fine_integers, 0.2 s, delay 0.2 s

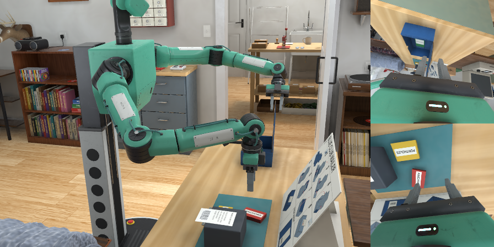R 647 -452 935, 1 0 -100, 4 100 0, 66. L 739 181 1015, -6 -66 -75, 100 -5 -3, 30. Base. Camera 685 -1646 1563, -20 92 -32, 98 20 -4
64699,-45164,93532,646,31324,47,6583,73923,18073,101459,18433,17811,-7373,3011,0,0,0

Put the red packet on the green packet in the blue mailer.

65169,-50670,91326,5971,30759,58,6583,73935,18032,101459,18436,17808,-7368,3011,-5,5,2
